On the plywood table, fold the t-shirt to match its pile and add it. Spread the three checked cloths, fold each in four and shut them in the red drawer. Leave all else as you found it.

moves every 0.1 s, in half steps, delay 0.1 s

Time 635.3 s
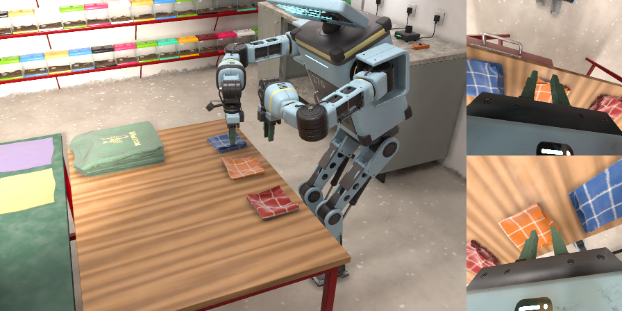C530 R499703628500600500491500600027e505640705 L535703635500600500538500408027e563651563

B484536500
B485533500
B486530501
B487528501
B489524500
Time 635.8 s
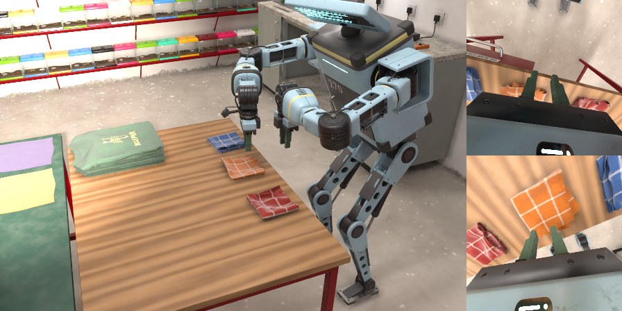C530 R512703615500600500490500600027e516640693 L547703622500600500539500408027e574651552

B491520500
B493515500
B496510500
hold
hold
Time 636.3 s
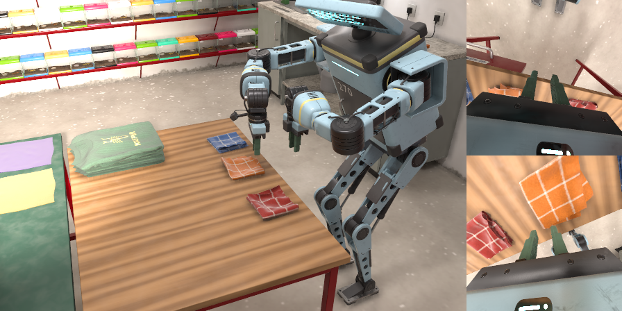C530 R518703608500600500490500600027e524640685 L554703615500600500539500408027e582651544

hold
hold
hold
hold
hold
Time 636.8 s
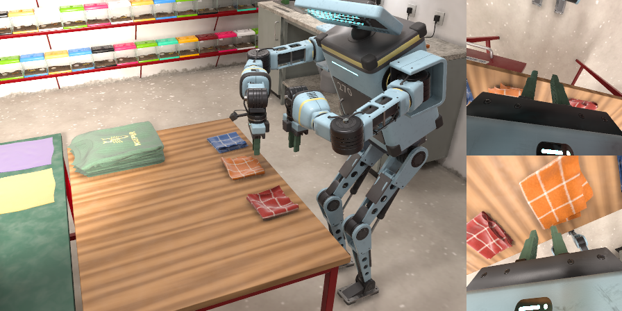C530 R518703609500600500490500600027e524640685 L554703616500600500539500408027e582651544

R500500512500504500500 L500500498500504500500
R502500524500510500503 L499498494500506500500
R503500540498518500500 L496496488500510500500
R505500552498522500500 L493496485500514500503
R506502560498526500500 L491496483500518500500
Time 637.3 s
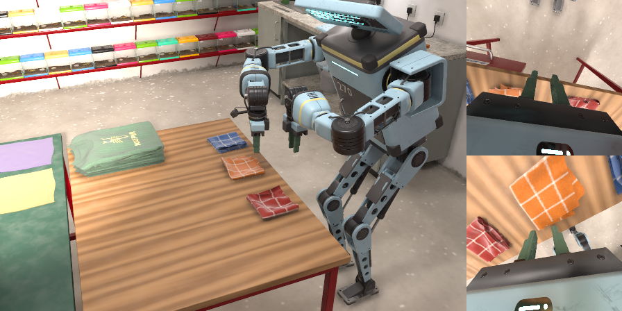C530 R519703617499600499502501600030e522640694 L553702613500600500531500405030e583650542

R506502562500528500500 L490496479500518500500
R506502562500528502500 L490496477500518500500
R508502560500528502500e495496556 L490496477500518500500
R508504560498528500500e497494557 L490496475500518500500
R506502558498528500503 L488496476500518500500
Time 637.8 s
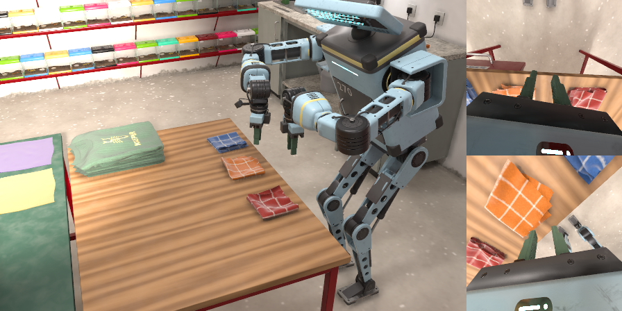C530 R521703633497600498529502596030e520640711 L550701607500600500515500401030e586648539

R507504556500528500500 L486498476500518500500
R507504556500528500500 L486498474500518500500
R507504554498528500500 L485498472500518500500
R507504552498528500500 L485498472500518500500
R509504551500528500500 L485498470500518500500
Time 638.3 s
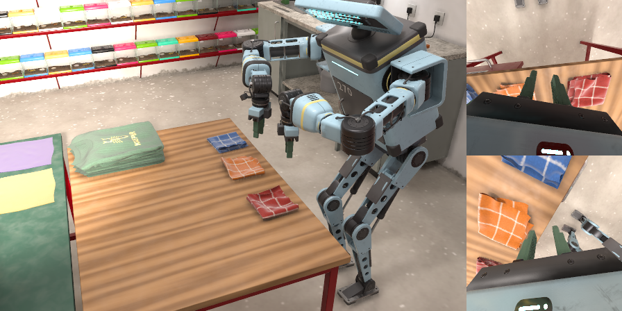C530 R523704647496600498551504586033e521641723 L547700601500600500499500400030e588647536

R508504549500528500500 L483498470500518500503
R510506547498528502500 L483500470498518500500
R508508547496526503500 L483500468498520500500
R508510547495522507500 L482500466500524500500
R508514545494516511503 L480500465500526500500
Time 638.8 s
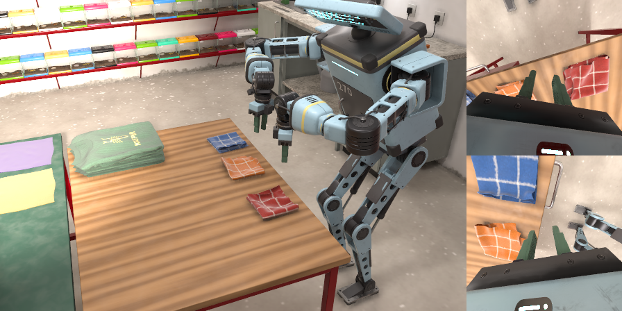C530 R525706661493600496572508569033e525642740 L542700592500600500478500402033e591645533

R512522545492514512500e523504553 L478502463500528500500
R512528547492516512500 L475502462500528500500
R510532547492516512500 L475502460500528500500
R510538547492514512500 L473502458500528500500
R509540543492514513500 L470500456500528500500
